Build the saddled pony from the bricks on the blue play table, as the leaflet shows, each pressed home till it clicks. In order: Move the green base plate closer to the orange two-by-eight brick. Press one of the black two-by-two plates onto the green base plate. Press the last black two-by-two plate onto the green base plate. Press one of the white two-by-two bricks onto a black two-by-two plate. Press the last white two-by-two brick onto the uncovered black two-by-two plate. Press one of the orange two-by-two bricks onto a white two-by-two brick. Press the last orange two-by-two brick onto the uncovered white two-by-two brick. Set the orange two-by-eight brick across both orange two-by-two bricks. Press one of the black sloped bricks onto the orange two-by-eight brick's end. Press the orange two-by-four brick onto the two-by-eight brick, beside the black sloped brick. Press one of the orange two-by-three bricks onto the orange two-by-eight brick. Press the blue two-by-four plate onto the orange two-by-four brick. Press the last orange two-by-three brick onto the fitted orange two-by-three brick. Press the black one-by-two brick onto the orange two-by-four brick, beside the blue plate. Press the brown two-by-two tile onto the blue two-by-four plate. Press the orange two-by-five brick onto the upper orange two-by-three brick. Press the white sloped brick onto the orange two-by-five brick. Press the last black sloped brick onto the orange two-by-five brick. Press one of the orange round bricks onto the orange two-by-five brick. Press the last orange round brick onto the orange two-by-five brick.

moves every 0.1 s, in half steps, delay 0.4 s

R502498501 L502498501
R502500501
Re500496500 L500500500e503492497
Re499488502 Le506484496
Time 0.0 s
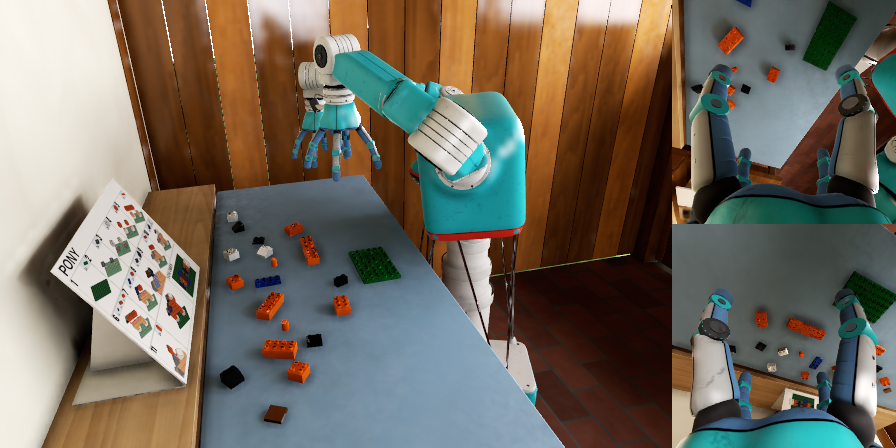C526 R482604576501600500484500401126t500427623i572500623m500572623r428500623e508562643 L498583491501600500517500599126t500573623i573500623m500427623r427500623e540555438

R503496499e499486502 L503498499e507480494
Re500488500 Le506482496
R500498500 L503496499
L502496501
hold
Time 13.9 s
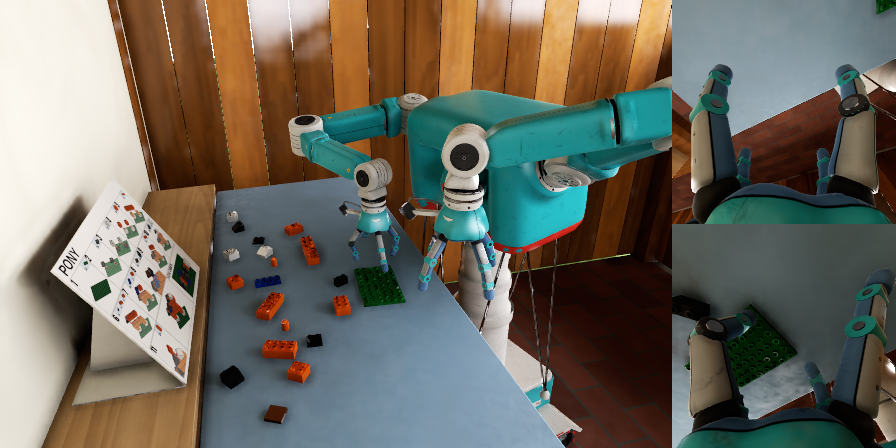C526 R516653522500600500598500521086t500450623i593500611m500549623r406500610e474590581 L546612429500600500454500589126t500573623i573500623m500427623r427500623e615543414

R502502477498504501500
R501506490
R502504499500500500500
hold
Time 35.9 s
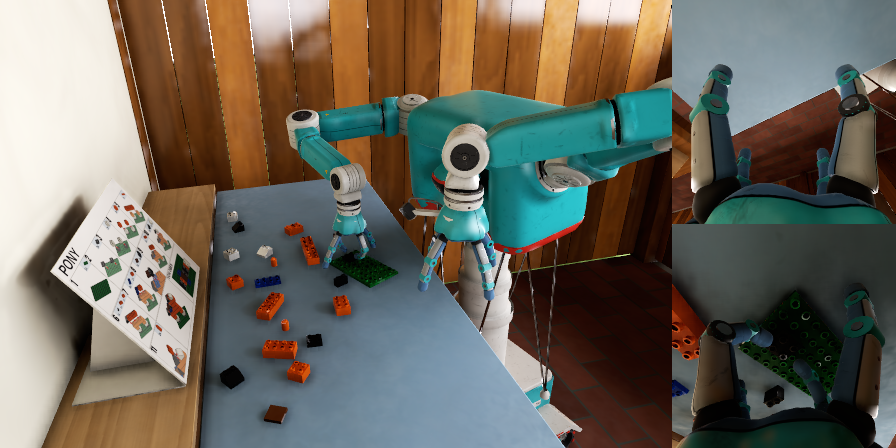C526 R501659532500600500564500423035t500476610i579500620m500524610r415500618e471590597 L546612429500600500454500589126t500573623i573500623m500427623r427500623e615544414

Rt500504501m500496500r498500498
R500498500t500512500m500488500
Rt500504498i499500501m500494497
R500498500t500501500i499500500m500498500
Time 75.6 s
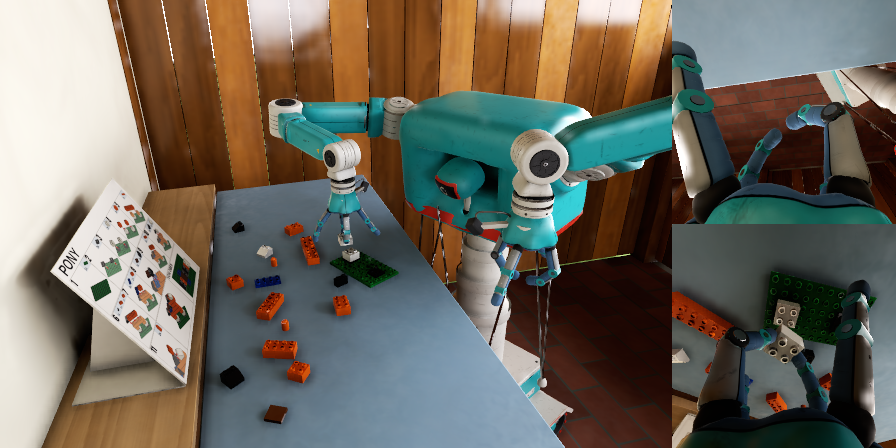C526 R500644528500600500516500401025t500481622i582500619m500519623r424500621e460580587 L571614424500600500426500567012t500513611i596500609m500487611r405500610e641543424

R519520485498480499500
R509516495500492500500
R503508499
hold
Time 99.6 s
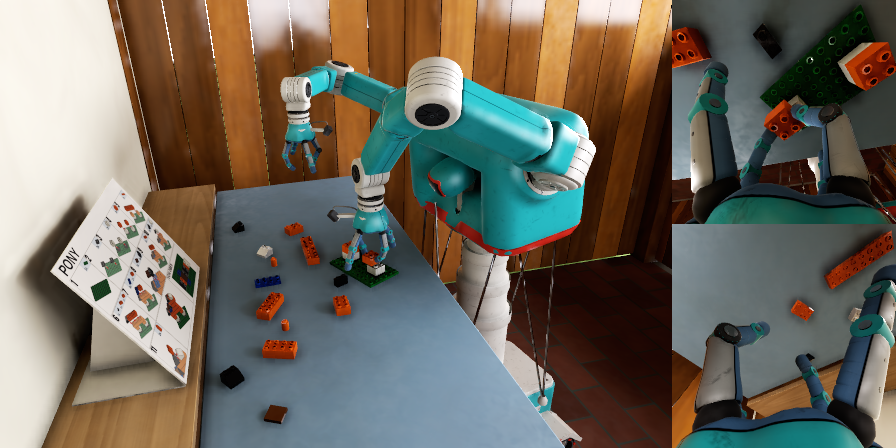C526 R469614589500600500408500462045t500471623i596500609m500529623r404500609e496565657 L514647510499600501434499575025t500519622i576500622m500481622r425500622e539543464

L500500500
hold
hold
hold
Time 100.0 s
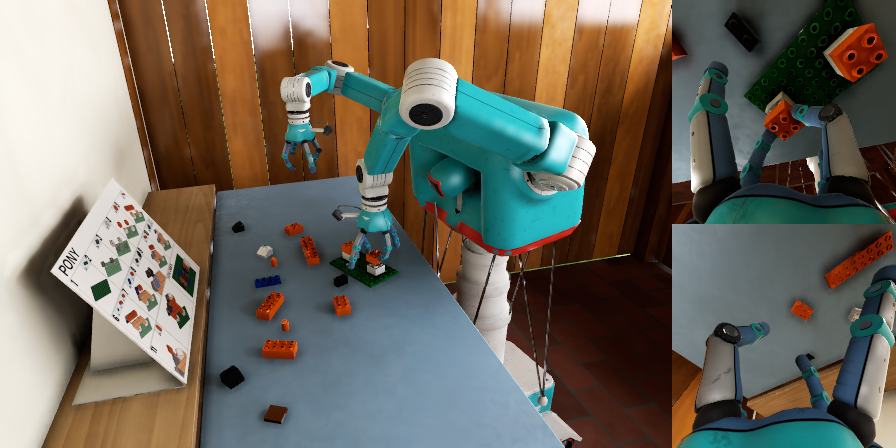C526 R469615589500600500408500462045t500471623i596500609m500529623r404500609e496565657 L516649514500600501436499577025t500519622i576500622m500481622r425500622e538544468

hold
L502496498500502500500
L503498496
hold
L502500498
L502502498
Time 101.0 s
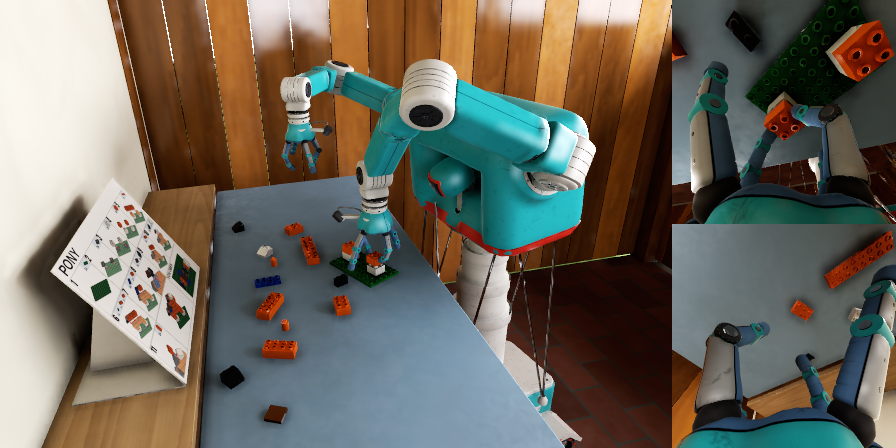C526 R469615589500600500408500462045t500471623i596500609m500529623r404500609e496565657 L516650513500600501437499577025t500519622i576500622m500481622r425500622e538544467

L502512500
R500498500 L502514500
L500512500
L502510500500502500500
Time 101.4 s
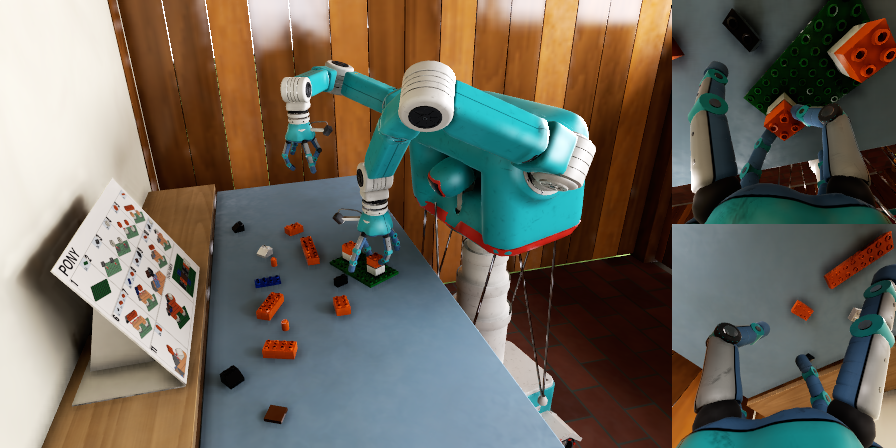C526 R469614589500600500408500462045t500471623i596500609m500529623r404500609e496564657 L516651513499600501437499577025t500519622i576500622m500481622r425500622e537545468

hold
hold
hold
hold
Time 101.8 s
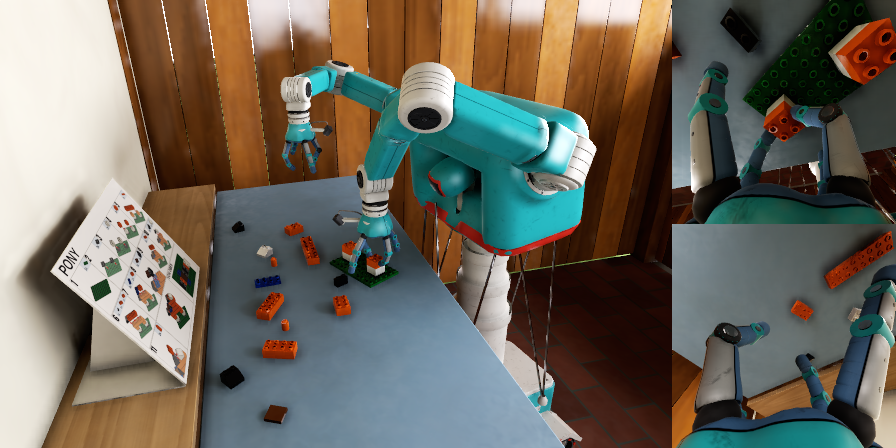C526 R469614589500600500408500462045t500471623i596500609m500529623r404500609e496565657 L516652513499600501437499577025t500518622i576500622m500480622r425500622e537546468

L502506498t500488495m500518492
L502502498t500501500m500501500
L502500500t500501500m500499500
L502498500t500502500m500498500
Lt500503500m500497500
Lt500507500i506500497m500493500r494500497
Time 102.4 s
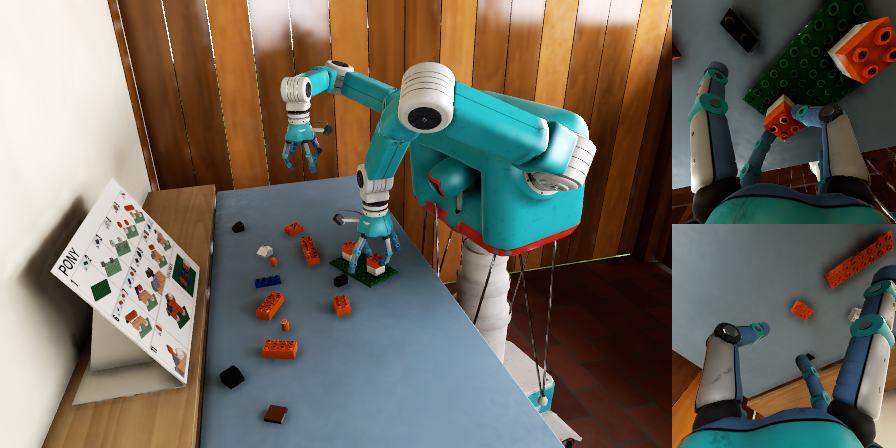C526 R469615589500600500408500462045t500471623i596500609m500529623r404500609e496565657 L516652513499600501437499578026t500519622i576500622m500480622r425500622e537546468

Lt500507500i512500493m500493500r487500493
Li514500491r486500492
Li511500493r487500491
Li509500493r491500493
R502500498 L500492498t500501501i506500495r493500495
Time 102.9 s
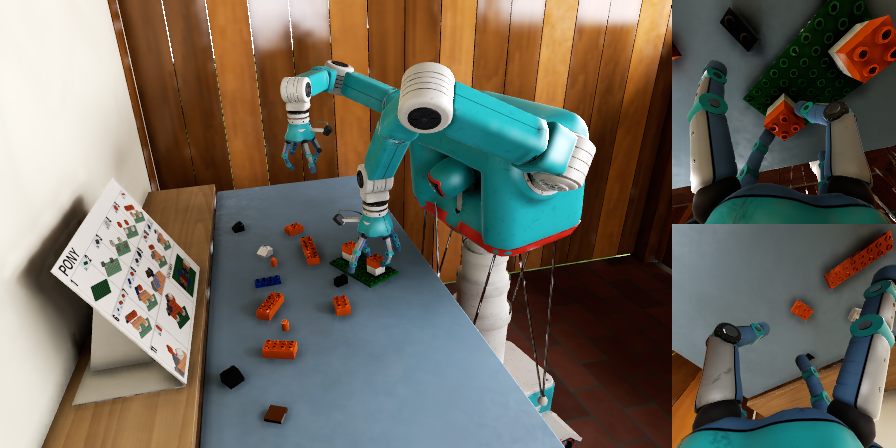C526 R468614589500600500408500462045t500471623i596500609m500529623r404500609e496565657 L516652513500600501437499578035t500524623i577500621m500476623r424500621e537546468

R503510482500502502500 L503474492
R504524464500504502500 L505456481
R507538446500504500500e464514460 L512450451i501500499
R507548432500506500500e456518446 L517448424
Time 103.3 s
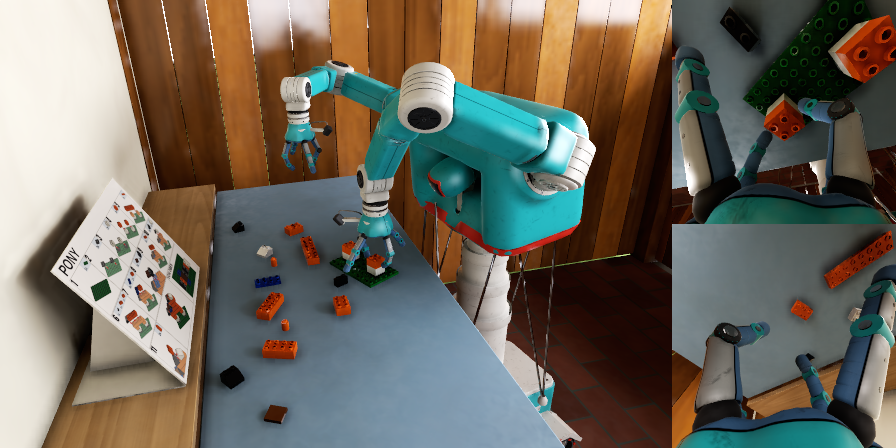C526 R468614589500600500408500462045t500471623i596500609m500529623r404500609e496565657 L516652513500600501437499578045t500529623i593500611m500471623r407500611e537546468

R509554420500506500500e451528437 L520452402
R510560414500506500500e451532427 L523454394498500500500e567470414
R510562416500506500500 L524456392e575476415
R509558418498508502500 L524456390e581486412
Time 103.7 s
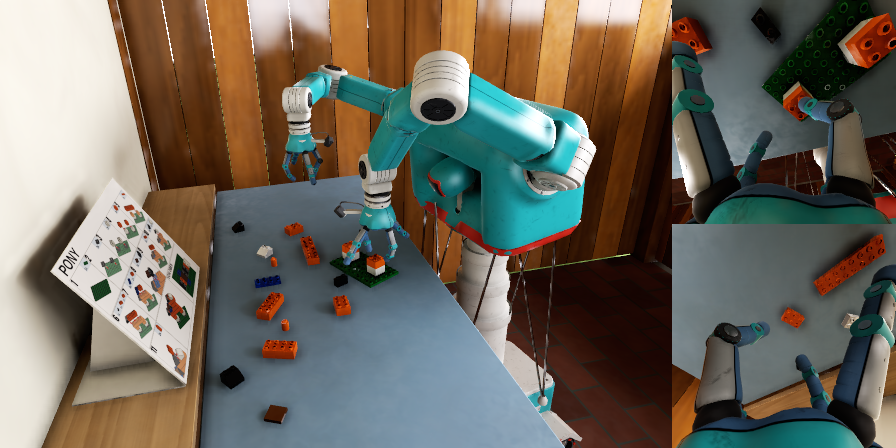C526 R469621580500600500407500464045t500471623i596500609m500529623r404500609e491567651 L518643506499600501437499578046t500530623i596500609m500471623r404500609e541541461

R510552427498508502500 L524456390e587494415
R508546437500506500500 L526456391e591500424
R506538450500506500500 L526456393
R504532464500506500500 L524456392e594528430
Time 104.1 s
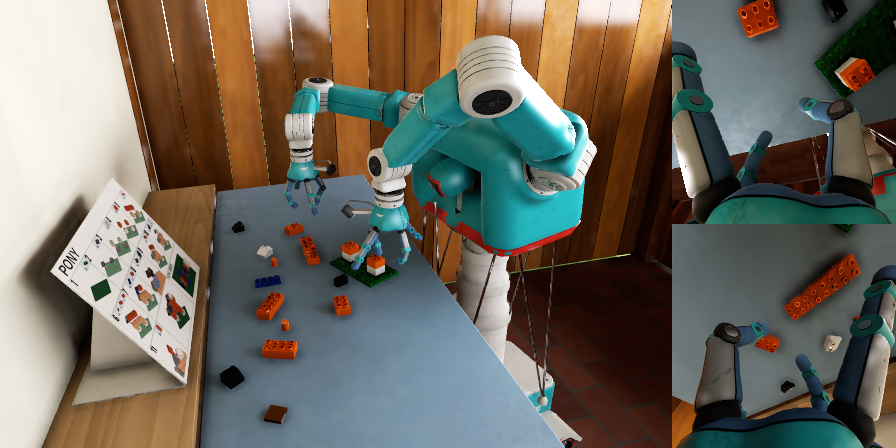C526 R471635562500600500405500469045t500471623i596500609m500529623r404500609e480573635 L523634483499600501437499578046t500530623i596500609m500471623r404500609e556534442

R504524478 L523456398e591534440
R504518488498502502500 L521460406498498498500e578528458
R503510496 L519466420e562530468
R500504500500500500500 L515472434e549528474
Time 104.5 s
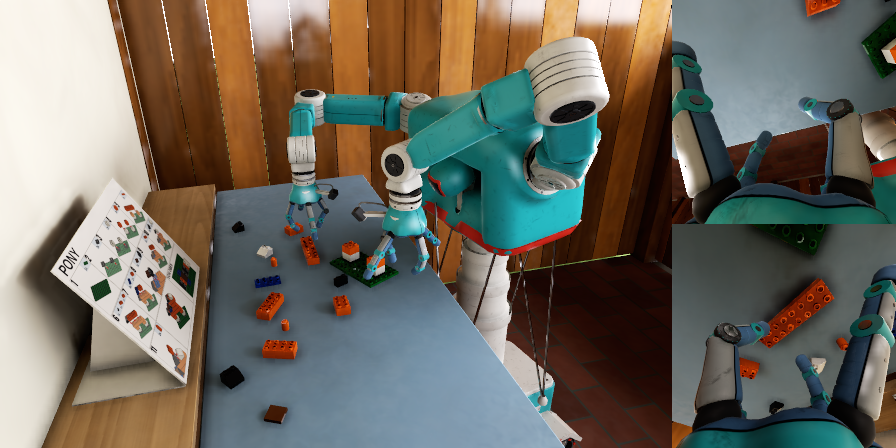C526 R473645549500600501403500474045t500471623i596500609m500529623r404500609e475580621 L528624459499600501437499578046t500530623i596500609m500471623r404500609e577534424

L513478447
L510482463
L505488483
hold
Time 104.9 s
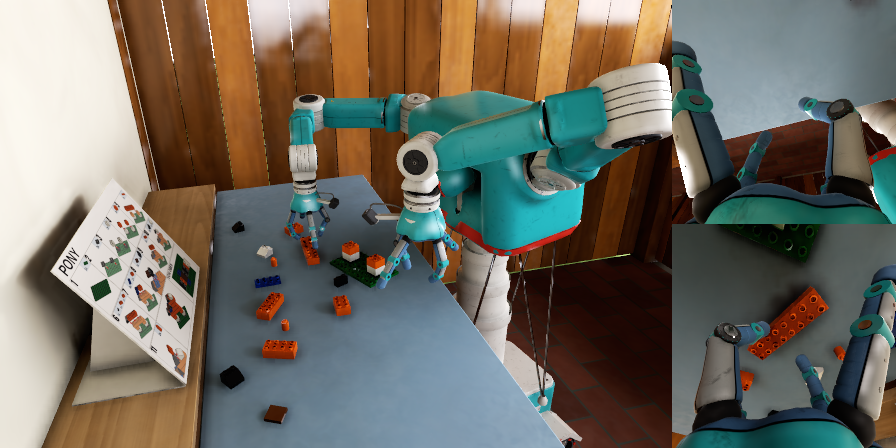C526 R473649546500600500403500476045t500471623i596500609m500529623r404500609e475583618 L532617439500600501437499578046t500530623i596500609m500471623r404500609e595541413

L500498500
hold
R502500500
R502512502500502500500
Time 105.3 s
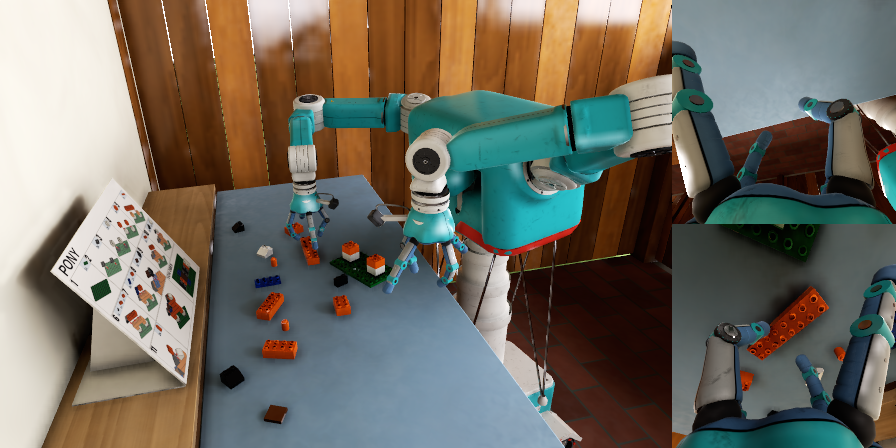C526 R473650546500600500403500476045t500471623i596500609m500529623r404500609e475583618 L534614432500600500437500578046t500530623i596500609m500471623r404500609e601544411

R502526502500504500500
R502534502
R500534502
R500526500
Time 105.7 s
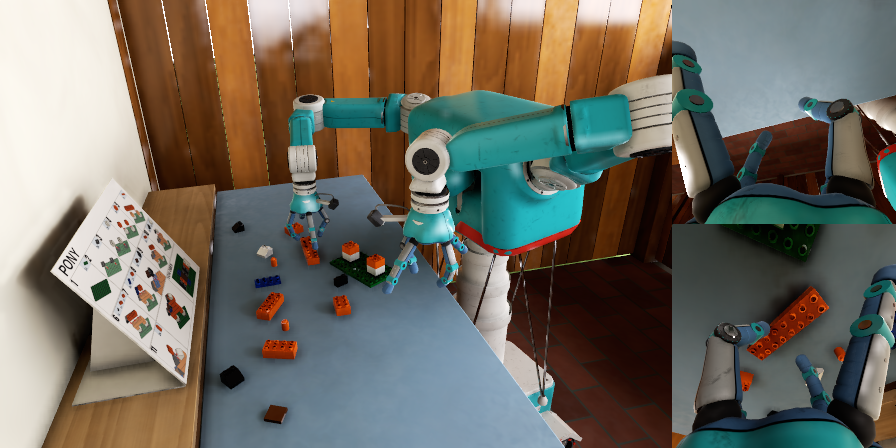C526 R473650546500600500403500476045t500471623i596500609m500529623r404500609e475583618 L534614432500600500437500578046t500530623i596500609m500471623r404500609e601544411

R502518500
hold
hold
hold
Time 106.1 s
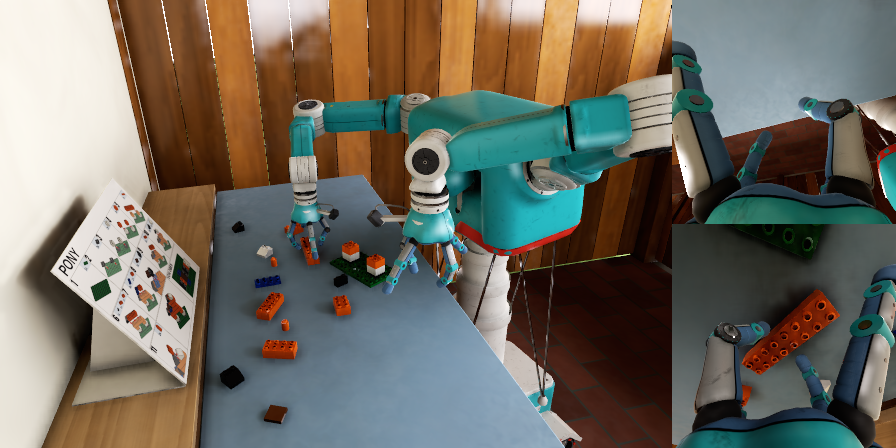C526 R473657546500600500403500477045t500471623i596500609m500529623r404500609e475587618 L534614432500600500437500578046t500530623i596500609m500471623r404500609e601544411

Rt500505500m500495500
hold
Rt500505500m500495500
Rt500505500m500495500
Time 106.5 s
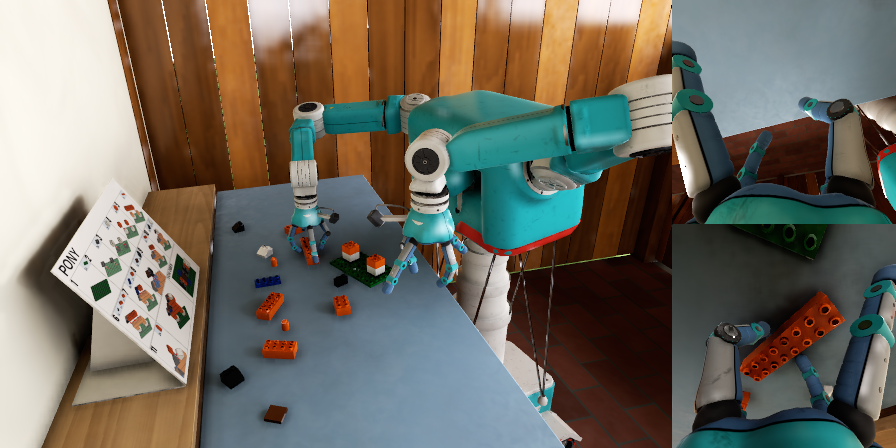C526 R473659546500600500403500477045t500471623i596500609m500529623r404500609e475589617 L534614432500600500437500578046t500530623i596500609m500471623r404500609e601544411

Rt500505500m500495500
Rt500505500m500495500
Rt500503500m500495500
Rt500508496i499500501m500487494r502500501
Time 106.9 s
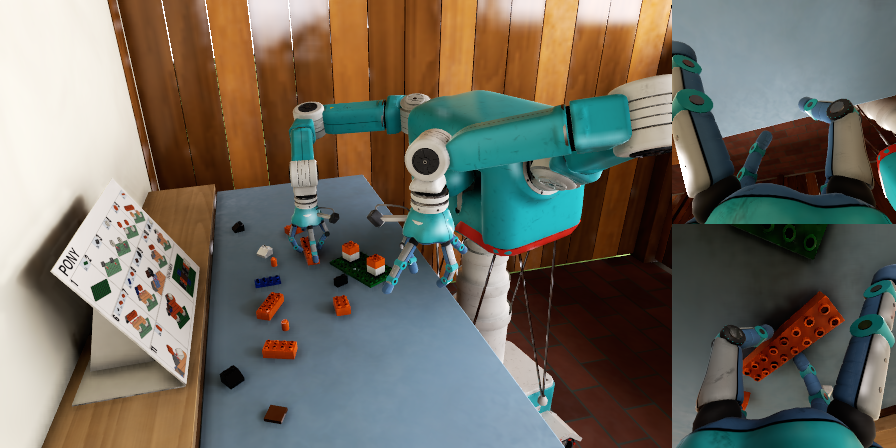C526 R473659546500600500403500477035t500476623i596500609m500524623r404500609e475589617 L534614432500600500437500578046t500530623i596500609m500471623r404500609e601544411

Rt500517490i497500503m500475485r504500503
Rt500524485i494500505m500467477r505500504
Ri493500505r505500504
Ri494500504r505500504
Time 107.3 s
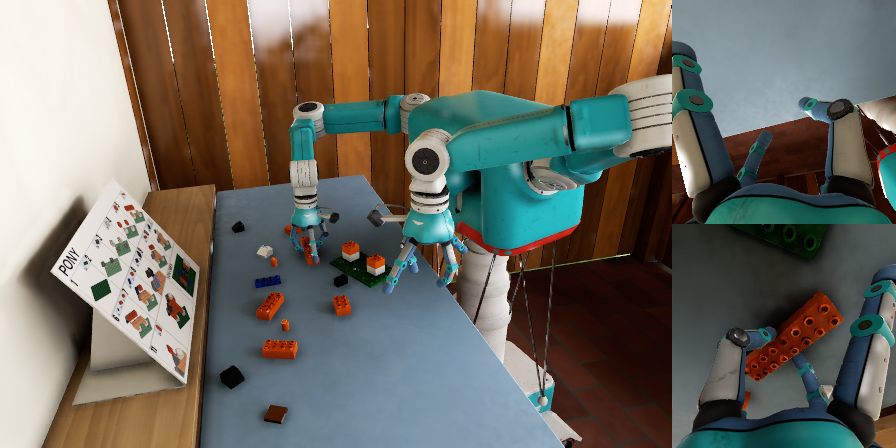C526 R473659546500600500403500477029t500479624i596500609m500522624r404500609e475589617 L534614432500600500437500578046t500530623i596500609m500471623r404500609e601544411

Ri495500504r505500504
Ri494500504r506500504
hold
R504484499500498500500i496500503r506500503
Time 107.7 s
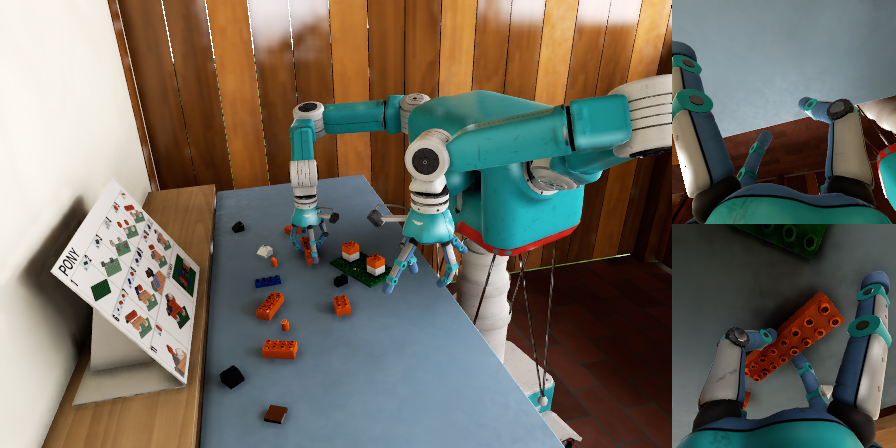C526 R473659546500600500403500477025t500481622i591500613m500519622r409500612e475589617 L534614432500600500437500578046t500530623i596500609m500471623r404500609e601544411

R511462494500494500500i496500502r506500503
R527438482500486500500r506500503
R547422471500478500500i499500500r505500503
R568428456500476500500i498500501r504500502
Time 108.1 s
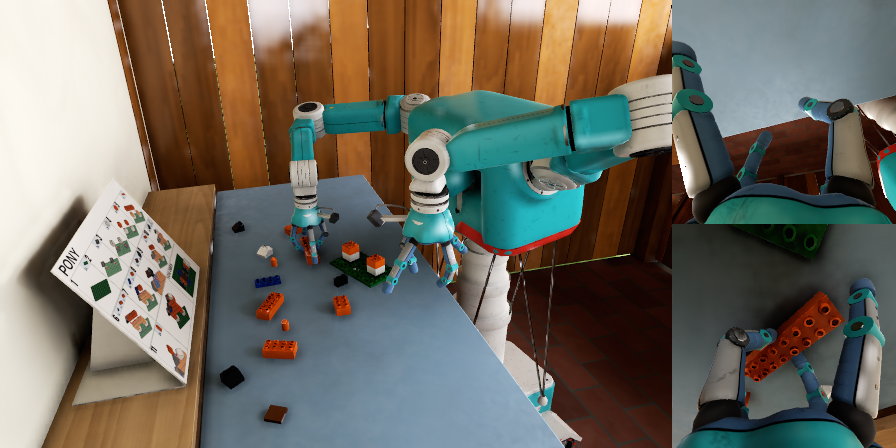C526 R473659546500600500403500477025t500481622i583500618m500520622r416500617e475589617 L534614432500600500437500578046t500530623i596500609m500471623r404500609e601544411

R589450442500476500500i497500502
R595474437500474500500e499488421
R591490442500474500500e503494419
R579498450500474500500i500500499e509500422
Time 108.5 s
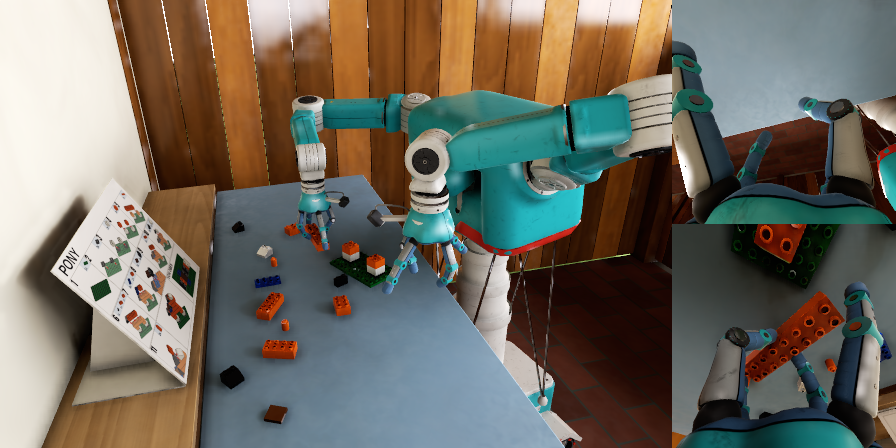C526 R481646541500600500406500465025t500481622i580500620m500520622r422500621e474583615 L534614432500600500437500578046t500530623i596500609m500471623r404500609e601544411

R566504458500474500500
R547508471500480500500i500500499
R527514484500490500500i498500501
R513512492498496500500
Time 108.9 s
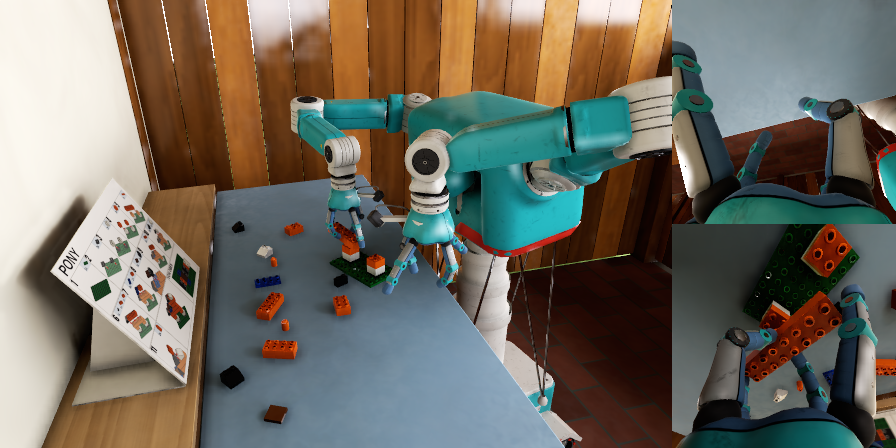C526 R500641529500600500415500448025t500481622i577500622m500520622r424500621e474580598 L534615432500600500437500578046t500530623i596500609m500471623r404500609e601545411

R505508497
R502502500
hold
hold
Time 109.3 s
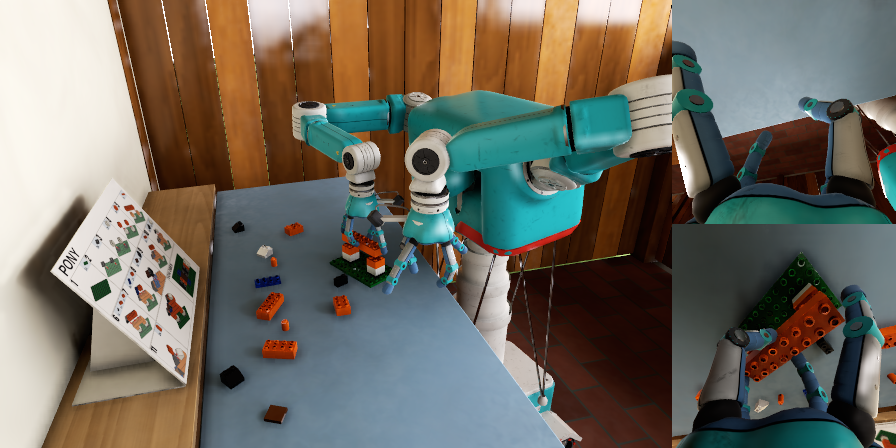C526 R509644523500600500422500438025t500481622i577500621m500520622r424500621e476581587 L534615432500600500437500578046t500530623i596500609m500471623r404500609e601544411

hold
hold
hold
R500498502
